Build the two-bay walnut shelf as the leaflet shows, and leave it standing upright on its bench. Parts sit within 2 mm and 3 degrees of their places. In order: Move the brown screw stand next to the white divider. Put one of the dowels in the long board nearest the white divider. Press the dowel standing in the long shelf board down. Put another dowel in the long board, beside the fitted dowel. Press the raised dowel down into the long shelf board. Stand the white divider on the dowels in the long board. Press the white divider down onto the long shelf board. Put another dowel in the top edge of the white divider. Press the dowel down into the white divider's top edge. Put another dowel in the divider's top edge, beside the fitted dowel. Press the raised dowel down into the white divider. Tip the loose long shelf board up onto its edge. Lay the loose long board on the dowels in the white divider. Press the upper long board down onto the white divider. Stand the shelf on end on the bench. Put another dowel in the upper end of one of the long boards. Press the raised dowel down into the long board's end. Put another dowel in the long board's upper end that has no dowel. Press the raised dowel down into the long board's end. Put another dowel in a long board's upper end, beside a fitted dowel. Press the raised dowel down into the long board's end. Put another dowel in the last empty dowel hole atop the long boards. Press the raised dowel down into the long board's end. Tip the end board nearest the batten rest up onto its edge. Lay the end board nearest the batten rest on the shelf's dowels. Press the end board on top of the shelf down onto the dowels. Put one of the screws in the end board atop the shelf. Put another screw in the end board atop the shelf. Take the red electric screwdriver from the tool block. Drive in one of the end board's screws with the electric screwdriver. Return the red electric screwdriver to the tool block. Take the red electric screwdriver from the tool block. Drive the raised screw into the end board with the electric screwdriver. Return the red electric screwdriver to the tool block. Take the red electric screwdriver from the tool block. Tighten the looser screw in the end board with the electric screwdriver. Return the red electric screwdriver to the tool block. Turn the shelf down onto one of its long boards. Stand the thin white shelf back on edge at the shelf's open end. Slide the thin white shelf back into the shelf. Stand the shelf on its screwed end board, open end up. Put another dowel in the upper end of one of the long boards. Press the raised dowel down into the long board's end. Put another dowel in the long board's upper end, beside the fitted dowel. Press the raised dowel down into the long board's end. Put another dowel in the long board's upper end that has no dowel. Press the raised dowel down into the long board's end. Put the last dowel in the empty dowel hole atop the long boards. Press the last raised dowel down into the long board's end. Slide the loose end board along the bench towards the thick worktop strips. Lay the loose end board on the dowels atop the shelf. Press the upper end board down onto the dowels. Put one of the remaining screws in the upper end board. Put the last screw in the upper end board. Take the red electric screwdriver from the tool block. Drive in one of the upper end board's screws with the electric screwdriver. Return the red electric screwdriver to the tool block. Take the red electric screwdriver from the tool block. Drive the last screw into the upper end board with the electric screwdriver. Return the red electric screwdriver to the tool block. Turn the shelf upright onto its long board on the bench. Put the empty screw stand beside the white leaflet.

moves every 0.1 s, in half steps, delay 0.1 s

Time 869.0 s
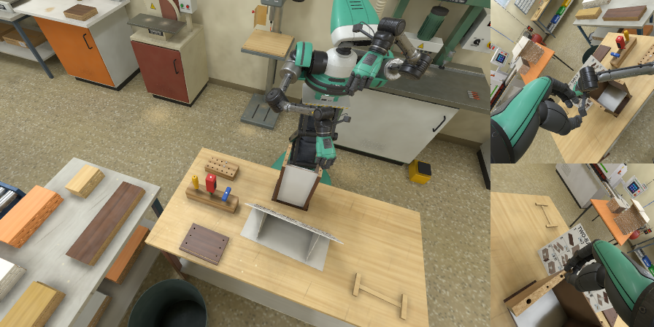C552 R593710411500600497519497402000t515541624i524555625m506553625r490541562l479540556e547700502 L610640446506600500566496575022t515472624i524434626m507435625r490460566l479461559e686641490

R499512506490500499500
R498510502494500499500
R498512498
R500510498
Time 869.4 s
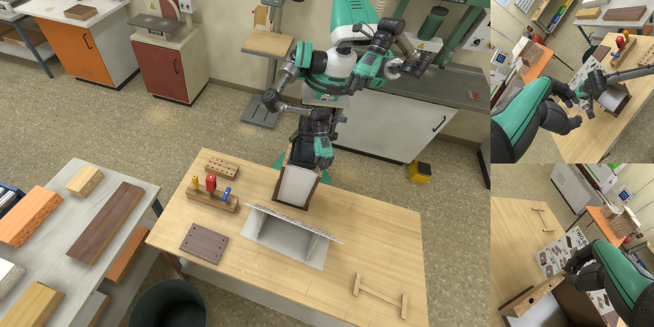C552 R593713411502599490519490402000t515541624i524555625m506553625r490541562l479540556e544702504 L610640446506600500566496575022t515472624i524434626m507435625r490460566l479461559e686641490

R500508498
R500504500
hold
hold
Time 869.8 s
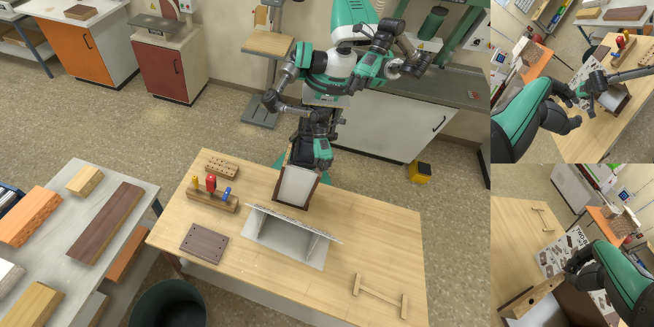C552 R593714411502599490519490402000t515541624i524555625m506553625r490541562l479540556e544703504 L610640446506600500566496575022t515472624i524434626m507435625r490460566l479461559e686641490

hold
Rr500500499l500500499
Rt500500499i500500499m500501500r501500500l501500500
Rt500495500i500503500m500505500r500500502l500500502
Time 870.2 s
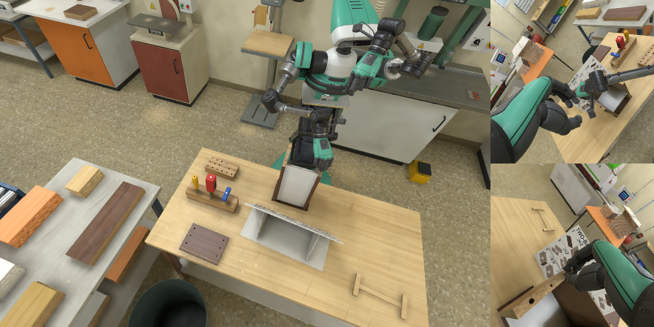C552 R593714411502599490519490402000t515541624i524555625m506553625r490541561l479540555e544703504 L610640446506600500566496575022t515472624i524434626m507435625r490460566l479461559e686641490

Rt500491500i500506500m500508500r500501503l500500502
Rt500491501m500508501r500500502
Ri500504500r500500502l500500502
hold
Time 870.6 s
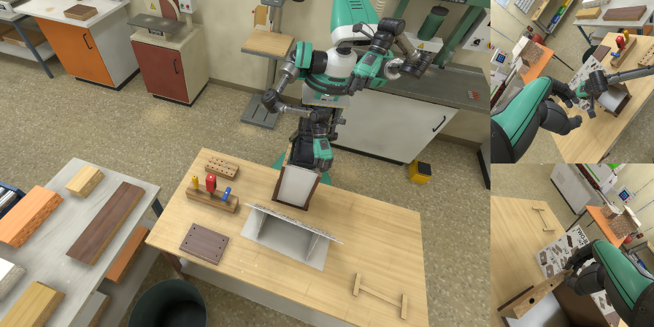C552 R593715411502599490519490402013t515533624i524561625m506561625r490541564l478540557e544703504 L610640446506600500566496575022t515472624i524434626m507435625r490460566l479461559e686641490

Rr500499501
R500496500r500499501l500499501
R500482500i500499500
R500470502
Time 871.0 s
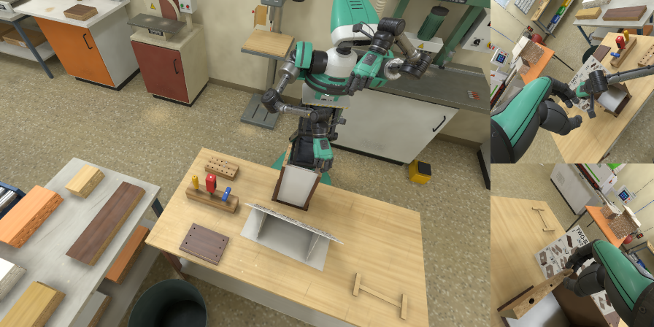C552 R593713411502599490519490402016t515531624i524562625m506562626r490540566l478539559e544702504 L610640446506600500566496575022t515472624i524434626m507435625r490460566l479461559e686641490

R491476509
R482494514l501500500
R483510510
R494520503
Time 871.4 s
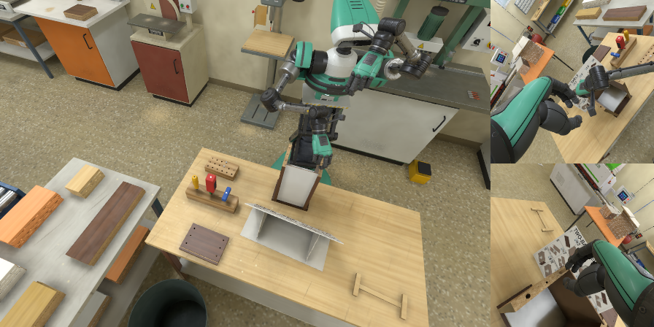C552 R590711413502599489519489402016t515531624i524562625m506562626r490540566l479539559e542702505 L610640446506600500566496575022t515472624i524434626m507435625r490460566l479461559e686641490

R498528500
R498536498
R498540498
R496544499i499501501
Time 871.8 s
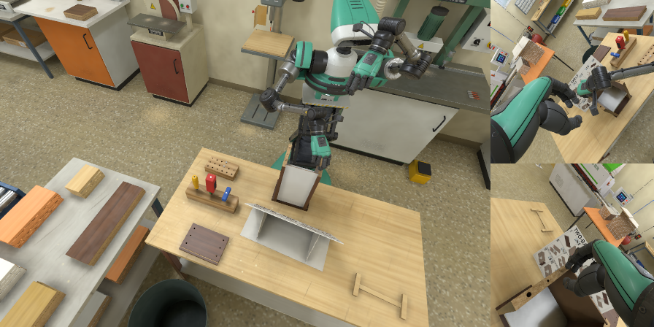C552 R591713412503599487519487403015t515531624i524561625m506562626r490540566l479539559e542704506 L610640447506600499566496575022t515472624i524434626m507435625r490460566l479461559e686641490

R496546499
R496546497
hold
R494544497
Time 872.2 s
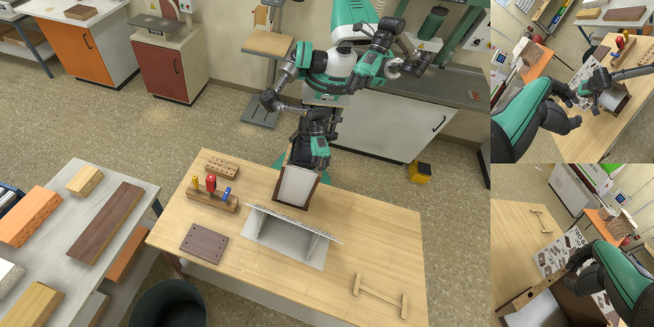C552 R591714412503599486519486403015t515531624i523560624m506562626r490540566l479539559e541705507 L610640447506600499566497575022t515472624i524434626m507435625r490460566l479461559e686641490

Ri501502502
Ri501503502
hold
R496544497
R497546496i501504502
R498548498
R500548500
R500548500i501506503
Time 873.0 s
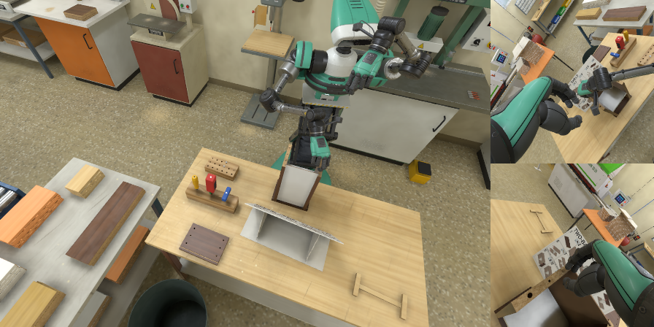C552 R591714412504599486519485403015t515531624i524560625m506562626r490540566l479539559e541705507 L610640447506600499566497575022t515472624i524434626m507435625r490460566l479461559e686641490

R500548502
R500550500
R498550498
Ri501505502
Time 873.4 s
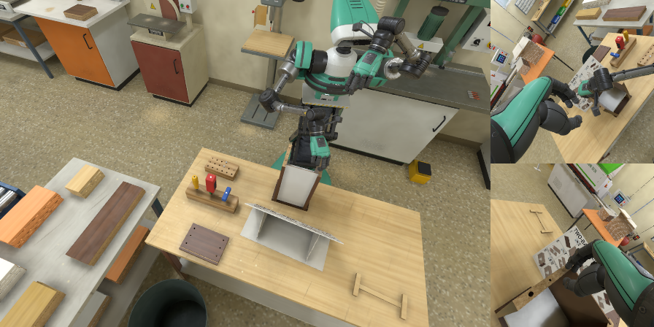C552 R591714413504599485518485403016t515531624i523561626m506562626r490540566l479539559e541705507 L610639447506600499566497575022t515472624i524434626m507435625r490460566l479461559e686641490

R501550496i501506502
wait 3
Ri502507502
R499550496
R501550496
R502550498i502508502
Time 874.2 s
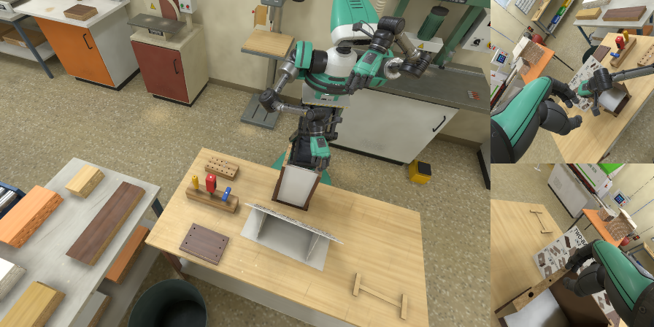C552 R591714412504599486518485403015t515531624i523560625m506562626r490540566l479539559e541705507 L610639447506600499566497575022t515472624i524434626m507435625r490460566l479461559e686641490

R502550500
R502550502
R500550500
hold
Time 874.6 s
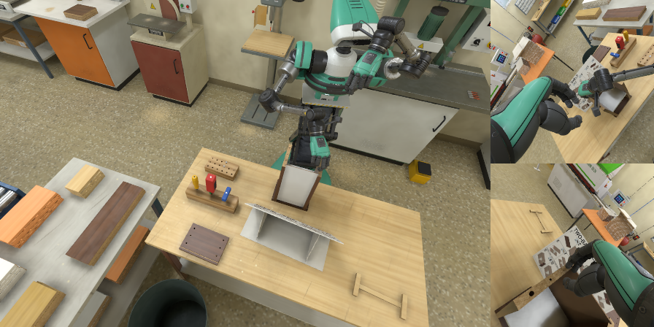C552 R591715413504599485518485403016t515531624i524563625m506562626r490540566l479539559e541705507 L610639447506600499566496575022t515472624i524434626m507435625r490460566l479461559e686641490

R501550496
hold
hold
R503552496
R504552497
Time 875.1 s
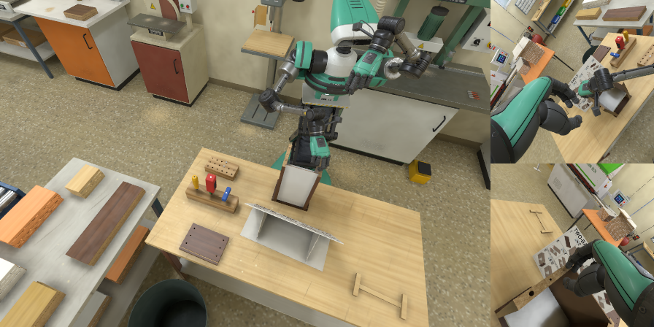C552 R591715413504599485518485403016t515531624i524562625m506562626r490540566l479539559e541705507 L610639447506600499566497575022t515472624i524434626m507435625r490460566l479461559e686641490

R503552496i502506502
R499552496
R496552497
R498552502
R500552502i501506503
R502552500
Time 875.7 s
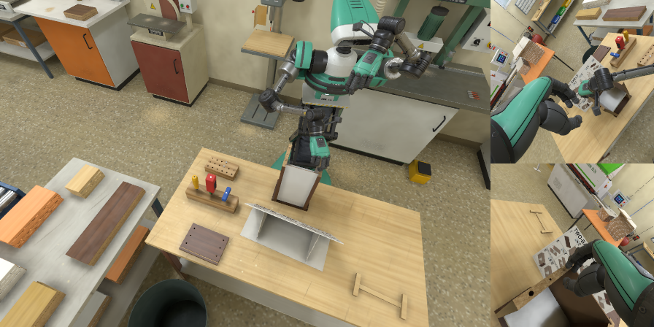C552 R590715413504599485518485403017t515531624i524563625m506562626r490540566l479539559e541706508 L610639447506600499566497575022t515472624i524434626m507435625r490460566l479461559e686641490

hold
R503552496i501504502
Ri501503502
R501552496
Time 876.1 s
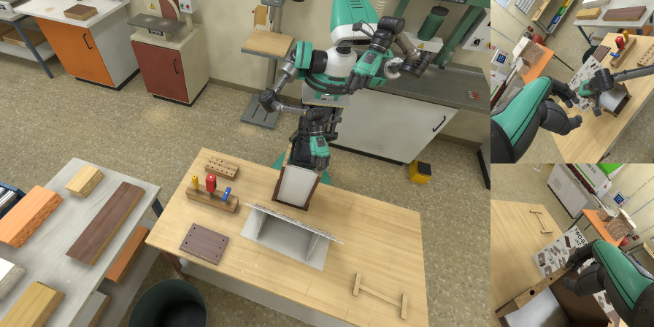C552 R591715413504599485518485403016t515531624i524563626m506562626r490540566l479539559e541706507 L610639447506600499566497575022t515472624i524434626m507435625r490460566l479461559e686641490

hold
hold
R498526498
R494498499
R475468507510506503500t500501500i501503501
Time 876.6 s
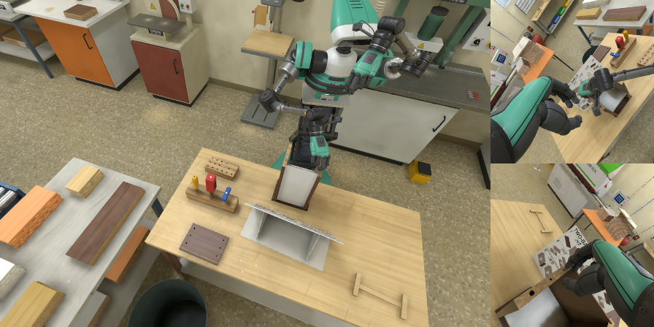C552 R590714413503599487519487403017t515531624i524564627m506562626r490540566l479539559e541705507 L610640447506600499566496575022t515472624i524434626m507435625r490460566l479461559e686641490

R451440520506516501500i500501500
R429434537502522500500i499497499
R413448549502526500500i499496498e452478530
R402468552504530501500e446484539
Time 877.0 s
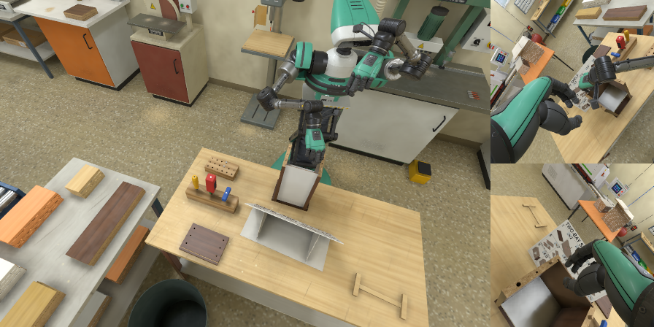C552 R579704418501599490507490401016t515532624i524564627m506562626r490540566l479539559e534700510 L610640446506600500566496575022t515472624i524434626m507435625r490460566l479461559e686640490

R399484549504530499500
R397496549504530499500
R397500549504530499500
R396500551506532501500
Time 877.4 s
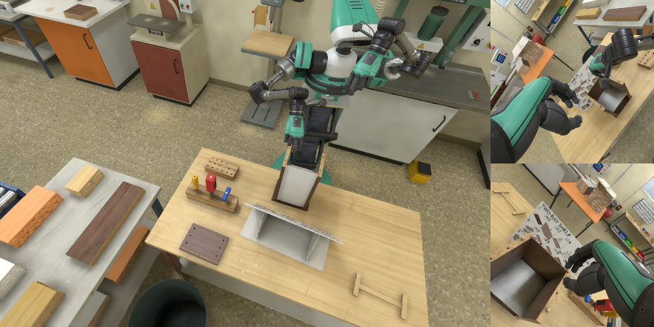C552 R557700429500600492485492402015t515532624i524562625m506562626r490540566l479539559e523699521 L610640446506600500566496575022t515472624i524434626m507435625r490460566l479461559e686641490

R396500553506532501500
R398500553504530499500
R398502551504530499500
R396504551504530501500e465480566
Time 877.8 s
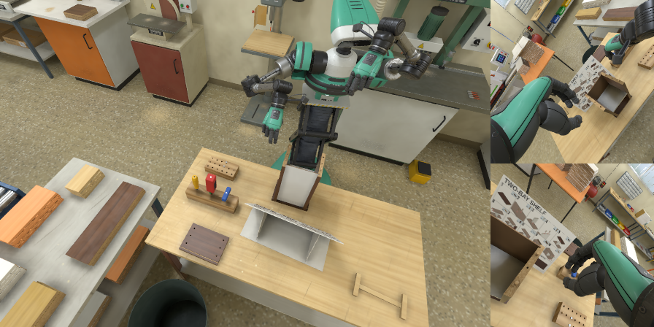C552 R535700440500600494463495407015t515532624i524562625m506562626r490540566l479539559e515698534 L610640446506600500566496575022t515472624i524434626m507435625r490460566l479461559e686641490

R397510549504530501500
R403524548504530499500
R409542546502530498500
R424566538502526500500
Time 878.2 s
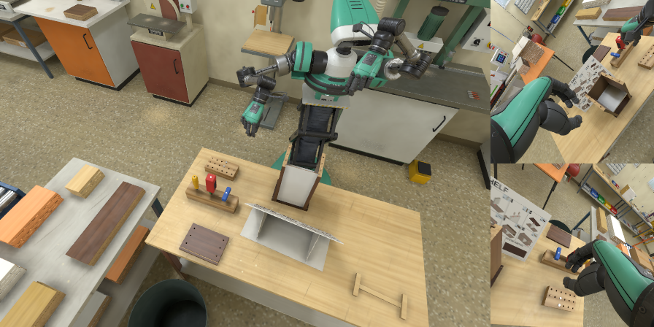C552 R514704451500600497443498418015t515532624i524562625m506562626r490540566l479539559e509693549 L610640446506600500566496575022t515472624i524434626m507435625r490460566l479461559e686641490

R444588529502522500500
R461604519502518500500
R470610514502516500500
R481612510502514500500
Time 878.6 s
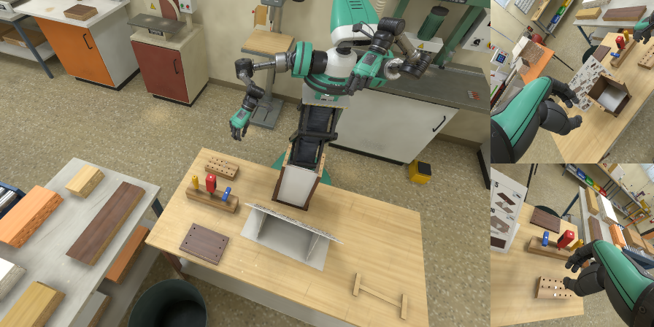C552 R503723457500600498431499428015t515532624i524562625m506562626r490540566l479539559e507691560 L610640446506600500566496575022t515472624i524434626m507435625r490460566l479461559e686641490

R485612508502514500500
R489614507502512500500
R489614505500512500500
R489614505500512500500
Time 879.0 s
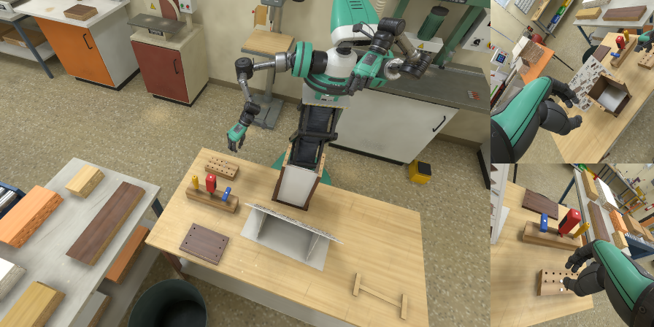C552 R499748458500600500424500435015t515532624i524562625m506562626r490540566l479539559e508696560 L610640446506600500566496575022t515472624i524434626m507435625r490460566l479461559e686641490

R491608505500512500500e510536489
R493596505500510500500e510532487
R496580503500506500500
R500568502
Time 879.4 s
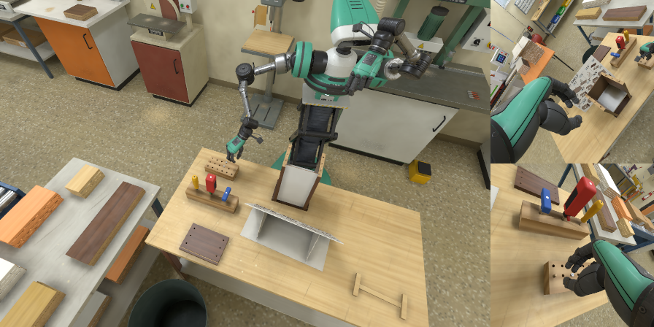C552 R497769459500600500419500441015t515532624i524562625m506562626r490540566l479539559e510703558 L609640446506600500566496575022t515472624i524434626m507435625r490460566l479461559e686640490

R500556500
R500532500
hold
hold
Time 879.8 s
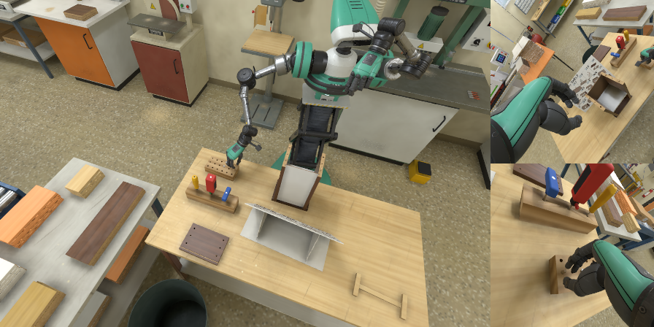C552 R497779459501600500419501441015t515532624i524562625m506562626r490540566l479539559e511707557 L610640446506600500566496575022t515472624i524434626m507435625r490460566l479461559e686641490

hold
hold
R495510495
R489520490500502502500
R489524490
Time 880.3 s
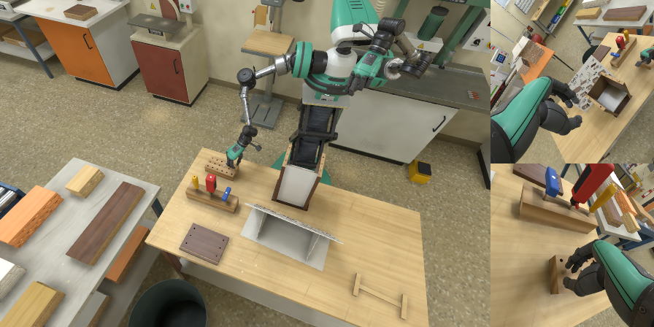C552 R496781459500600500419500441015t515532624i524562625m506562626r490540566l479539559e512709555 L610640446506600500566496575022t515472624i524434626m507435625r490460566l479461559e686641490

R493524493
R496520497
R500518500
hold
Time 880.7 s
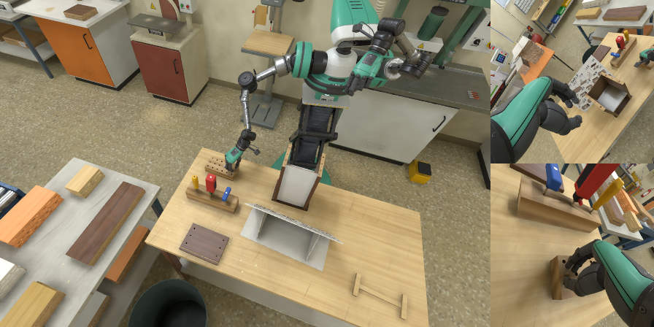C552 R495785458500600500419500442015t515532624i524562625m506562626r490540566l479539559e514712554 L610640446506600500566496575022t515472624i524434626m507435625r490460566l479461559e686641490

hold
hold
R500498500
R500496500t500503500i500497500m500496500
Rt500505500i500495500m500494500
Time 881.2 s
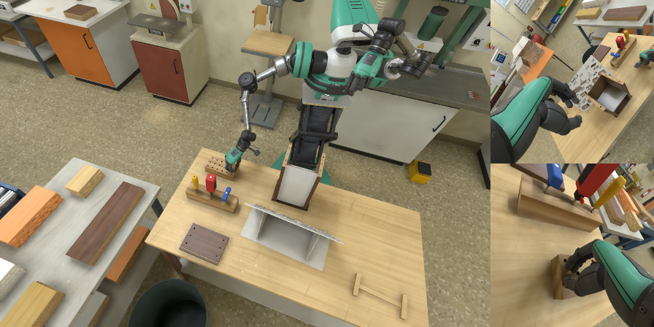C552 R495786458500600500419500442014t515533624i524561625m506562626r490540566l479539559e514712554 L610640446506600500566496575022t515472624i524434626m507435625r490460566l479461559e686641490

Rt500505500i500495500m500494500
Rt500505500i500494500m500494500
Rt500505500i500494500m500494500
Rt500505500i500494500
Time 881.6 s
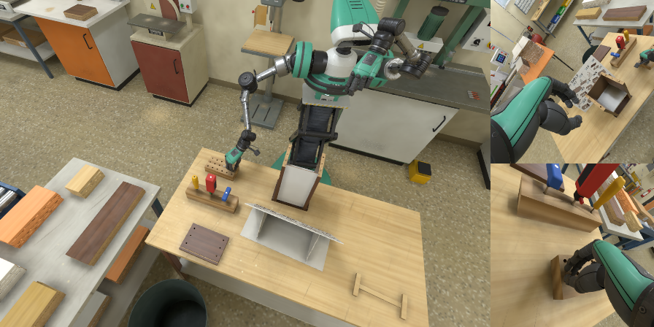C552 R495786458499600500419500442001t515538625i524555626m506554626r490540566l479539559e514712554 L610640446506600500566496575022t515472624i524434626m507435625r490460566l479461559e686641490

Rt500502499i499498499m500498499
Rt500503498r500500498l500500499
Rm500499498r500500497l500500498
Rt500505499i500497499m500497499l500500497
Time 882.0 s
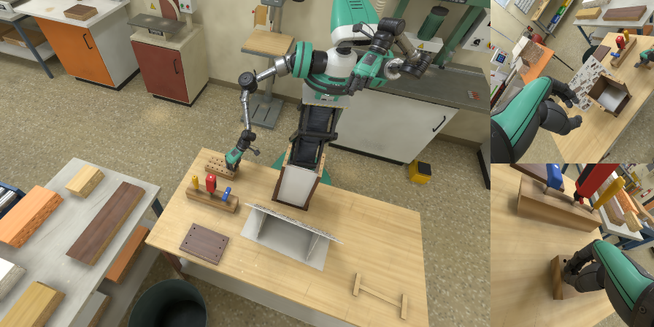C552 R495786458499600500419500442000t515539624i524554625m506553625r490540564l479539558e514711554 L610640446506600500566496575022t515472624i524434626m507435625r490460566l479461559e686641490

Rr500501498
hold
hold
R500484500
